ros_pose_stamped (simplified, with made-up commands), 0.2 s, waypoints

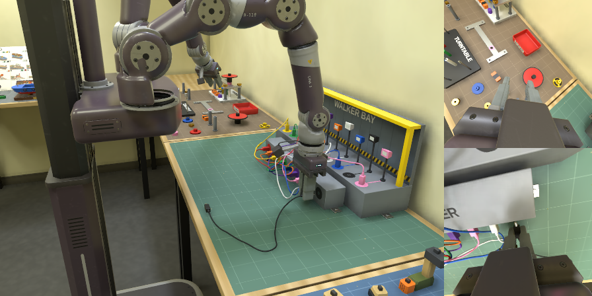R 460 -223 41, 0 0 -100, 0 -100 0, 12. L 414 533 197, 46 48 -74, 72 -70 -1, 36. Base. Camera -2 -980 531, 26 89 -38, 96 -28 -1
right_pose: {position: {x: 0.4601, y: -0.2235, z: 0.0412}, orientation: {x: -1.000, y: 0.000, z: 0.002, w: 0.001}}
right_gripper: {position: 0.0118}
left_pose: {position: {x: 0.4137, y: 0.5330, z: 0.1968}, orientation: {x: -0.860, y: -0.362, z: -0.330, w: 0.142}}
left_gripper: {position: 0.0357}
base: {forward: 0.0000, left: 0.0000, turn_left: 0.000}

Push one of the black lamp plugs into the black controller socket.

right_pose: {position: {x: 0.4684, y: -0.2242, z: 0.0420}, orientation: {x: -1.000, y: -0.001, z: 0.002, w: 0.001}}
right_gripper: {position: 0.0000}
left_pose: {position: {x: 0.4134, y: 0.5331, z: 0.1969}, orientation: {x: -0.860, y: -0.362, z: -0.330, w: 0.142}}
